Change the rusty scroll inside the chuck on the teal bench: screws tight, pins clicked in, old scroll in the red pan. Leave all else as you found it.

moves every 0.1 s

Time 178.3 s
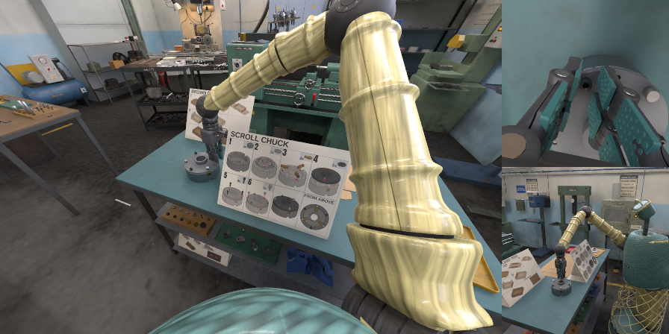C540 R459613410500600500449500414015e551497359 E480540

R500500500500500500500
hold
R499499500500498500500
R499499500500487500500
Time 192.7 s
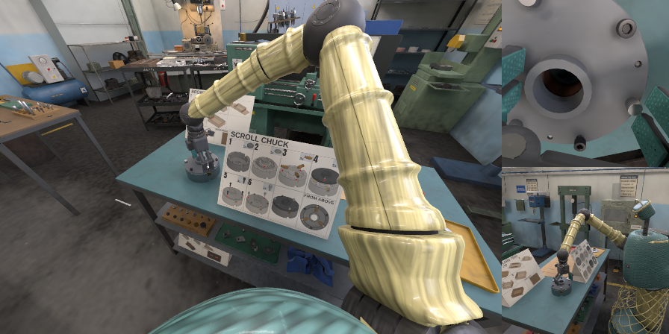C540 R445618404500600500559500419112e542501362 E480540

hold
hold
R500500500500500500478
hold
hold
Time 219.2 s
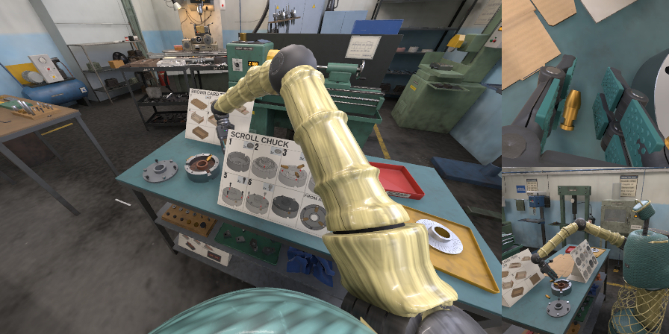C540 R474623427520583448407500463030e526520370 E480540

R484459493501513500497e507480491
R471468490502523500500
R459480485503533500500
R453492482503538500500
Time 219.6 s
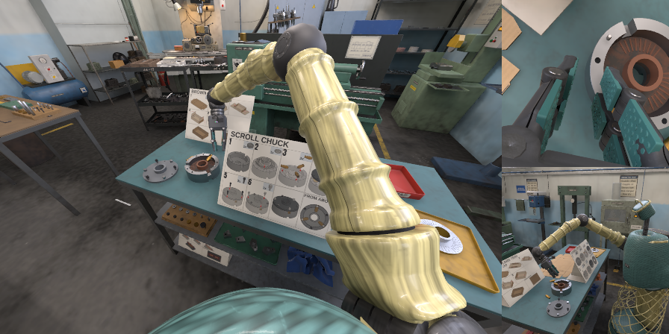C540 R459609422499585448400501502027e527511366 E480540

R454499482503537500500
R463506486502530501500
R474509491501522501500
R487508496501512500500
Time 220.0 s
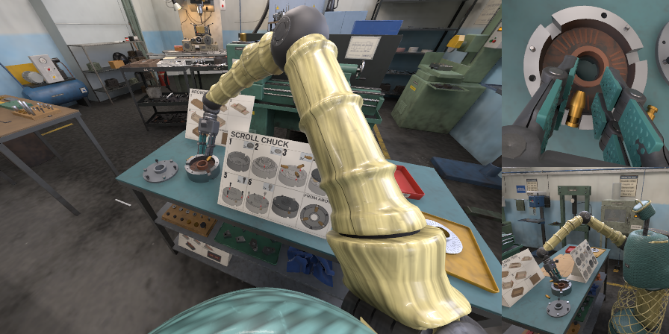C540 R445611416480586454408500540027e525505362 E480540

hold
hold
hold
R500506500
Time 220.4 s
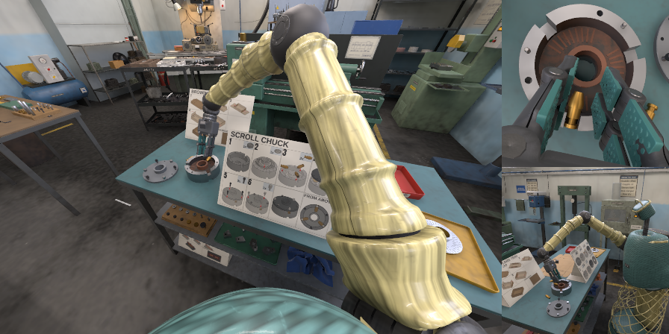C540 R445611416480587455409500541027e525504361 E480540

R500513500
R500515500
R500512500
R500510500
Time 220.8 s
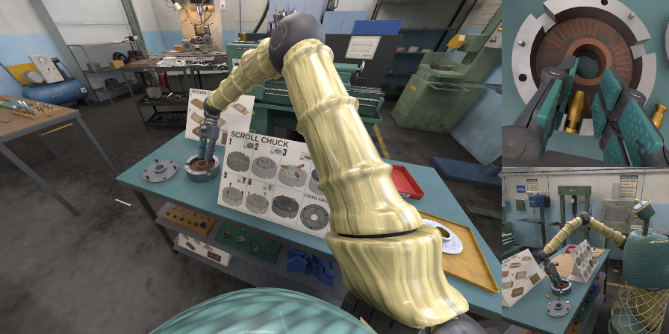C540 R445617416479587455409500541027e524507363 E480540

R500507500501499500500
R500504500
hold
hold
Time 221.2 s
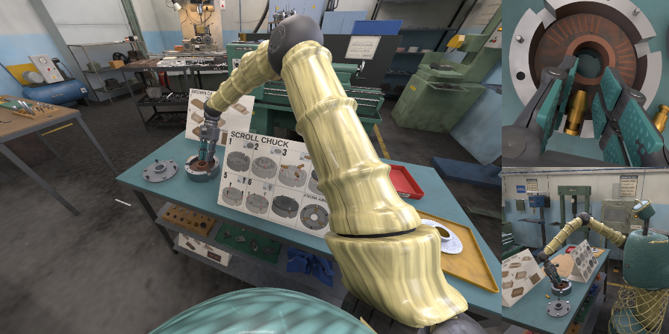C540 R445619417480587455409500540027e524508363 E480540

R500500500500500500485
hold
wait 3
R499500500500500500492
hold
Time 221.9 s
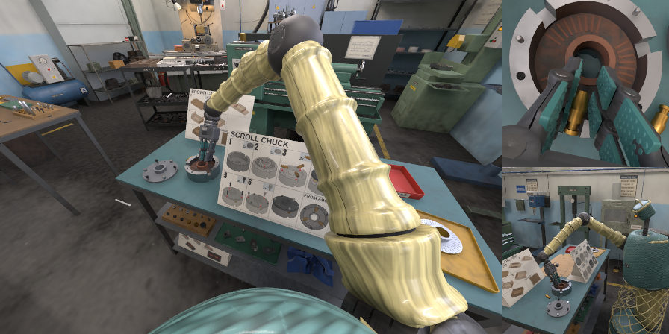C540 R445619417480587455409500540019e524508363 E480540

hold
R499488500
R499476500500501500500e507490495
R498463503500503500500e508486493
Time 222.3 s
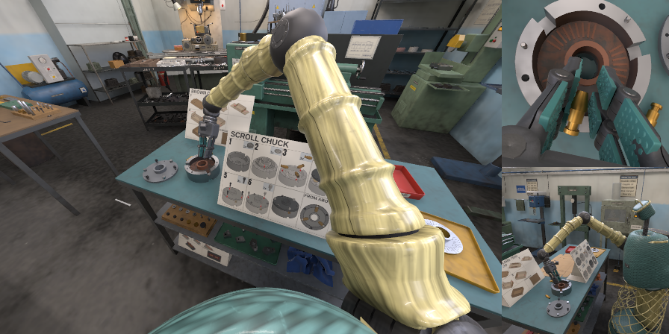C540 R445612417479587455409500542019e525506362 E480540

R497460510499505501500e506488493
R493472527498514502500e502501501
R489492541497523502500e499517511
R487512547496527502500
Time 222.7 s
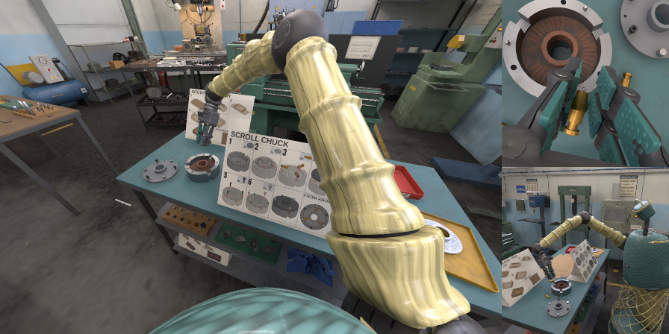C540 R441603430467585459422500562019e526506363 E480540

R487524544497526503500
R490535533499520503500
R494542522500513502500
R497540511500507501500
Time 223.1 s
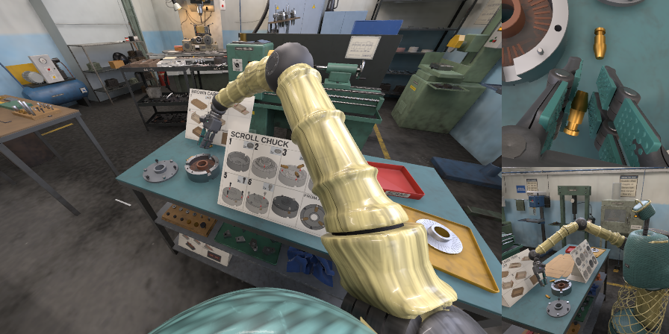C540 R438619442455583466439500580019e523519370 E480540

R499532505
R500521500
R500513499501501500500
hold
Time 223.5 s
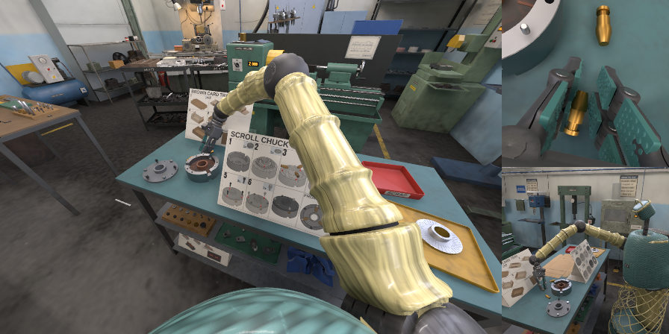C540 R437627443455583467441499581019e523524372 E480540

R500502500500500500511
hold
hold
hold
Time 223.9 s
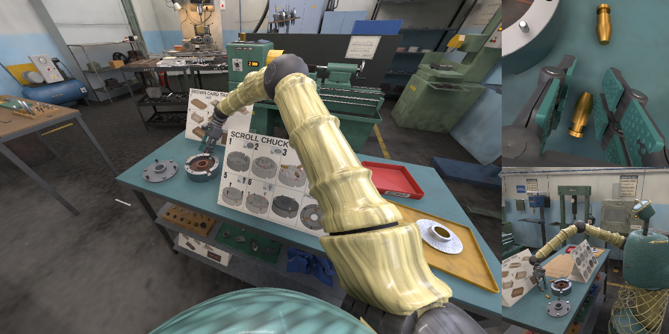C540 R437627443455583467441500580030e523525372 E480540

hold
hold
hold
hold
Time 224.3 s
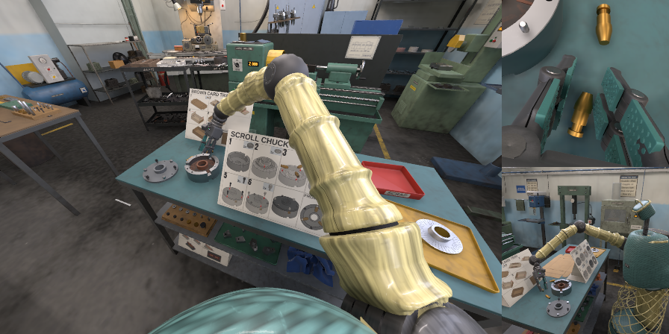C540 R437627443455583467441500580030e523525372 E480540

R500489500
R500477499500500500540
R501464493502496497500
R502459484505490494500
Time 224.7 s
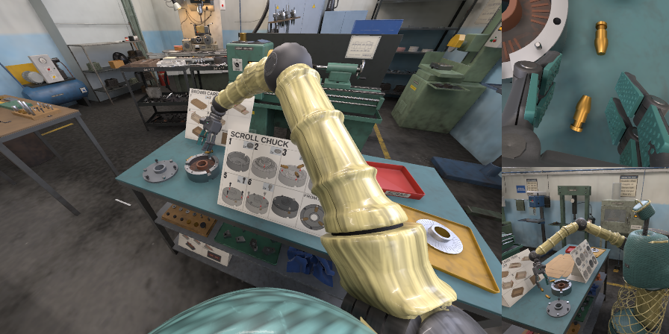C540 R438616441458585467437499578069e523519369 E480540

R502464471510480490500
R504475460514472487500
R505485455517468486500
R505492454519467487500e480453457
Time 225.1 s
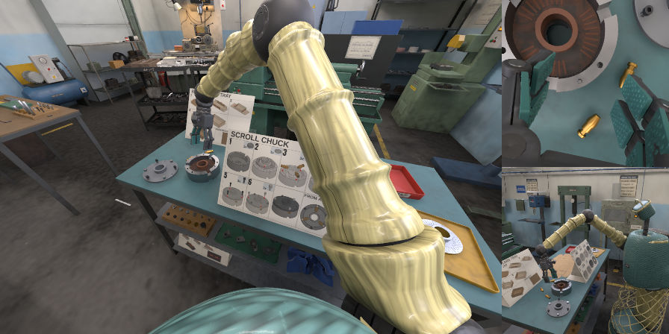C540 R440607425485596476412498547070e515500356 E480540

R505499454521467490500
R505505458520469493500
R504513470514478495500
R502517483508487497500
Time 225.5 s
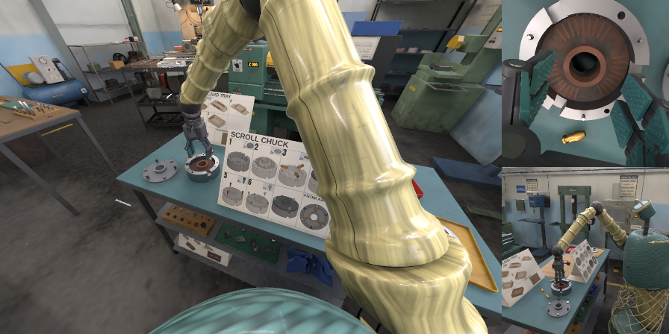C540 R442610410499600499401500510070e510484339 E480540

R501514494
R500505498501499500500
hold
hold
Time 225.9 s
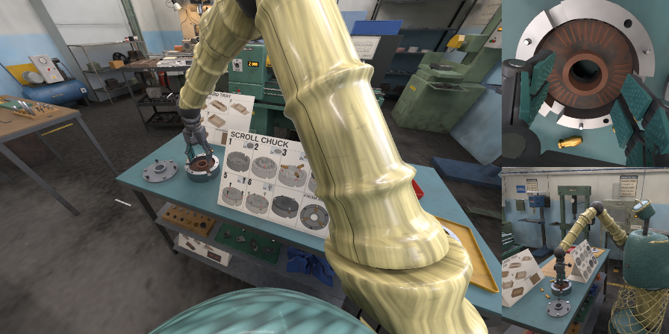C540 R442613408500600501400500507070e508484337 E480540

R500508501
R500517501
R500520499
R500516499
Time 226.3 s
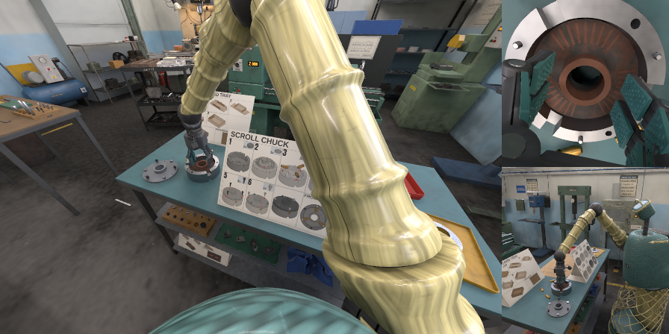C540 R442619408500600500400500507070e506486339 E480540

R500512499
R500509500
R500506500
hold
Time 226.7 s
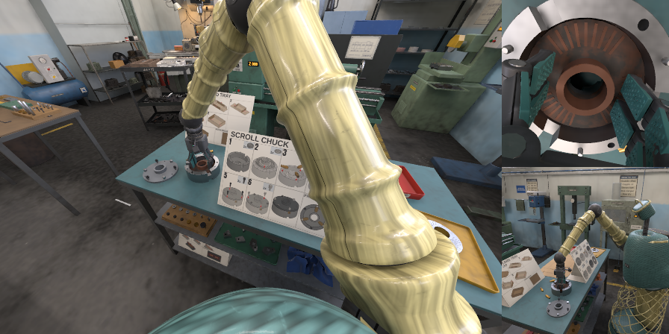C540 R442623408500600500400500507070e505488340 E480540

R500499499
R500499499500499500460
R500499500500499500460
R500500500500500500460
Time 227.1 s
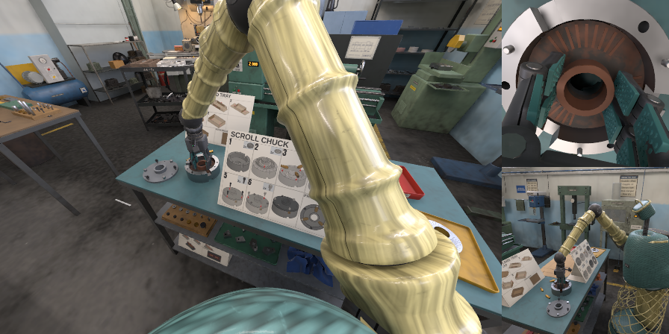C540 R442623408500600500400500506053e505488341 E480540

R499500500500501500490
R499500500500500500490
R500500500500500500490
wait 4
R500496500
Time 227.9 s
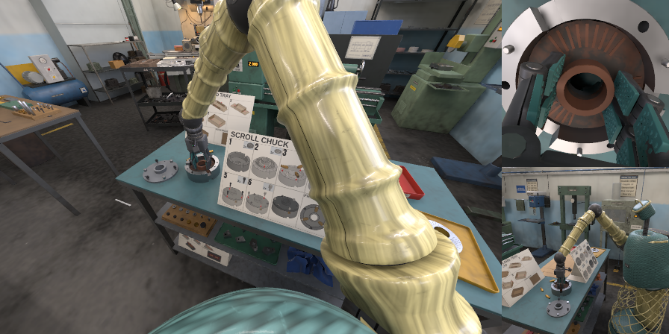C540 R442623408500600500400500506052e505488341 E480540

R500493500
R499488500
R500483499
R500480499
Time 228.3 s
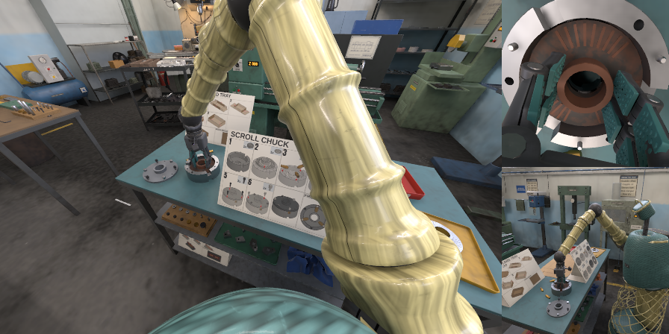C540 R442620408500600500400500507051e506487339 E480540

R500476500
R500479500
R500483500e506495498
hold
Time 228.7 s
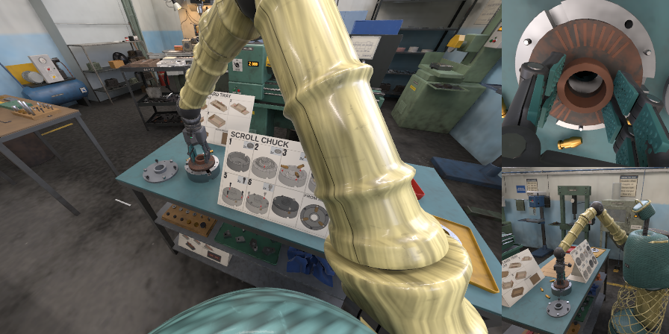C540 R442613408500600500400500507051e508484337 E480540

R500495500
hold
hold
hold
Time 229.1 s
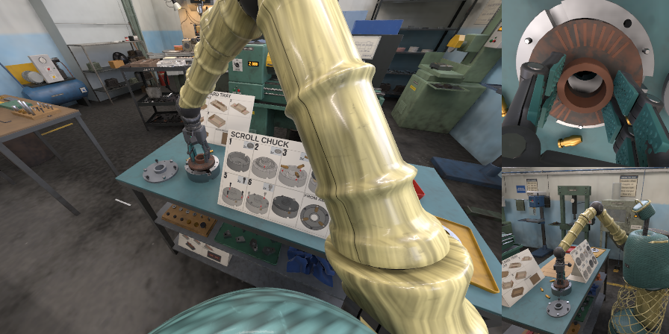C540 R442612408500600500400500507051e509484337 E480540

hold
R500492500
R500486499
R501479500
R504476501500501500500
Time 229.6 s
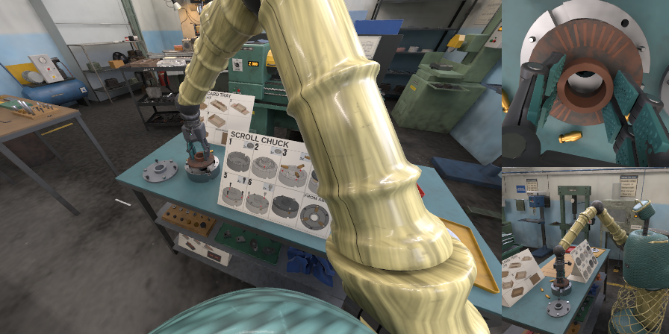C540 R442608408500600500400500507051e510482336 E480540

R513476506500503500500
R523480511500504500500
R533486517500506500500
R539492520500507500500
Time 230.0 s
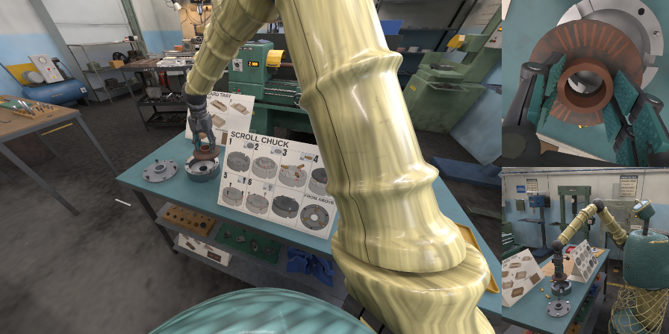C540 R451601413500600500401500513051e516479335 E480540

R544496523500508500500e525499508
R546497523500508500500e526500509
R548497522500509500500e525500508
R548497520501509500500e524499506
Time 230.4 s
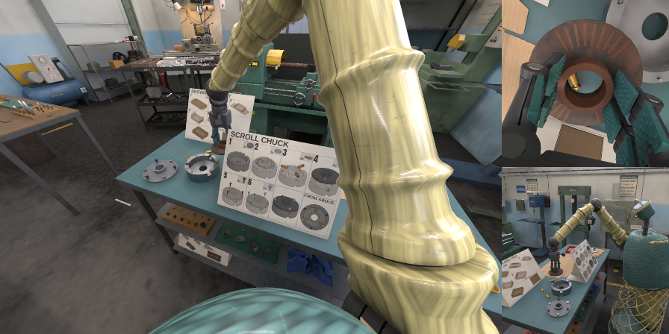C540 R470601423499600500403500525051e527478338 E480540

R549498516501509499500e524497504
R550498511500509499500e524496501
R552497506500509500500
R552497501500509500500
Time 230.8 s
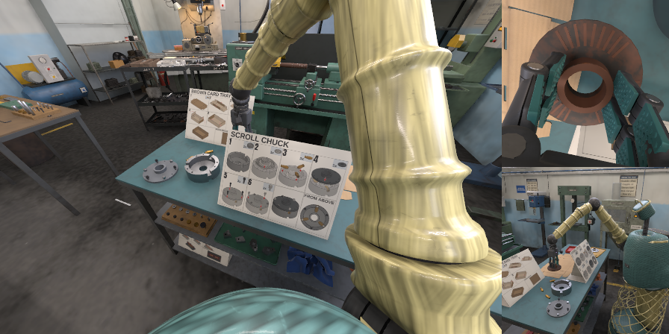C540 R492602429500600500408500538051e538477339 E480540

R552497497500509500500
R552498493500509500500
R551497490500508499500
R551497488500508499500e526491488
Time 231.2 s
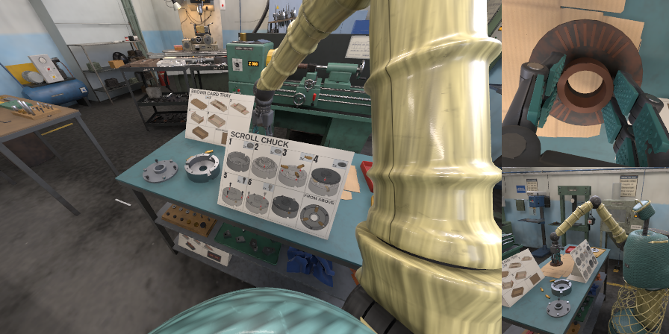C540 R515602427500600500413500550051e549473336 E480540

R550497487500509500500e528491488
R550497486500509500500e527492488
R550497487500508499500
R550497487500508499500
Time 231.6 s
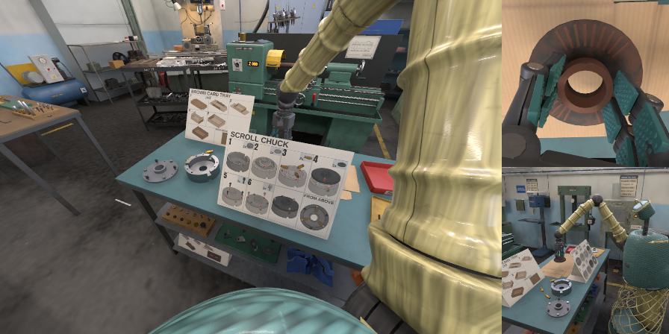C540 R537603422500600500421499561051e561470330 E480540

R550497487500509500500
R551497487500509500500
R551497487500508499500
R550497487500508499500e525498489
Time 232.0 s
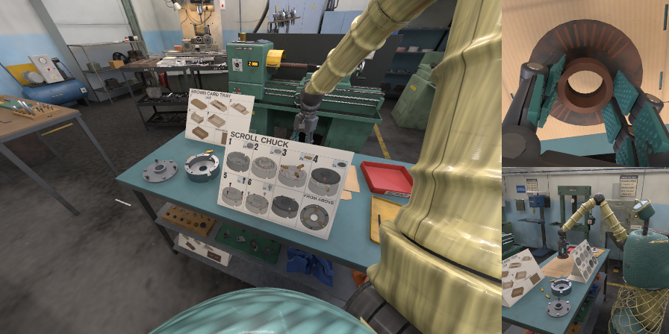C540 R557604417499600501428499570051e571468325 E480540

R550497488500508500500
R551498487500509500500
R551498487500509499500
R549497488500508499500
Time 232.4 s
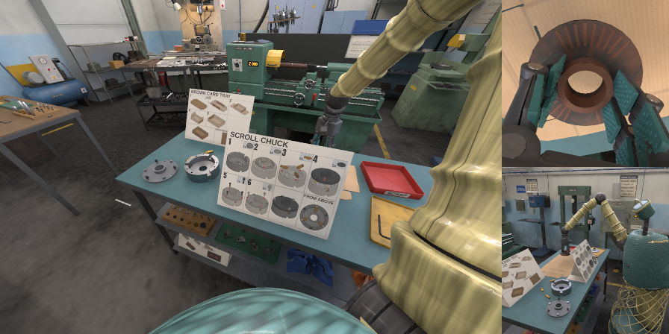C540 R582605411500600501439499579051e582467320 E480540

R549496488500508500500
R551497487500509500500e524503490
R551498487500509499500e523503490
R550498488500508499500e521504491
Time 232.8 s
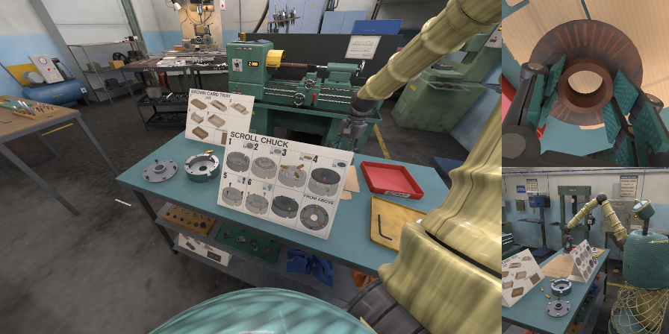C540 R604605406499600501450499586051e592468316 E480540

R549497487500508499500e511502496
R550497487500509500500e502501500
R550496488500509500500e493501507
R550497488500508499500e489502511
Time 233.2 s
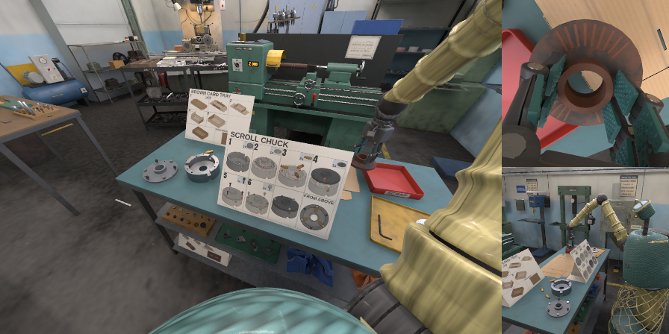C540 R627606401498600500461499592051e595469316 E480540

R549497488500508498500e496504510
R546499488500508499500e499507511
R542502489500507499500e504509510
R535506491500506499500e511510508
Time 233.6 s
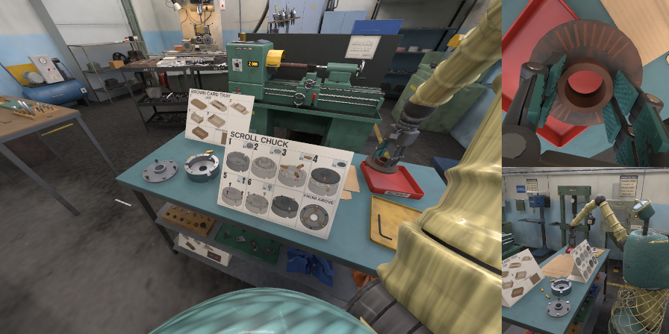C540 R645607397499600500471499596051e596472320 E480540

R525510493500504499500
R516512495500503499500
R508512497
R501508498
